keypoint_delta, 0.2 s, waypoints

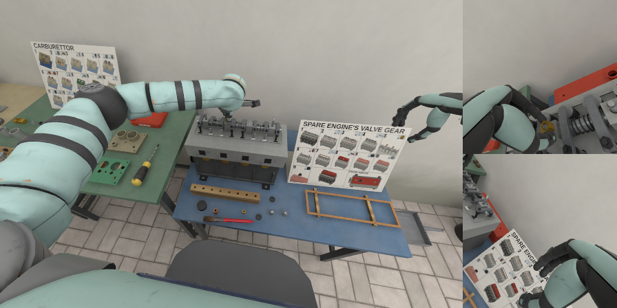R 391 289 279, 0 100 0, -4 0 100, 36, tips 12 15 104, 18 64 106, 3 63 105. L -18 449 495, 1 100 -1, 28 -1 -96, 6, tips 13 -26 104, 13 -54 105, 6 -36 61. Base. Head 9 51. Camera 1457, -1 80 59, 100 1 0

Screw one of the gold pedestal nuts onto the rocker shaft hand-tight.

R501500500499500504499500495t500500500i500499500m500499500 L502500499496499509498499496t500500501i500500501m499500501 B500500500 E501500
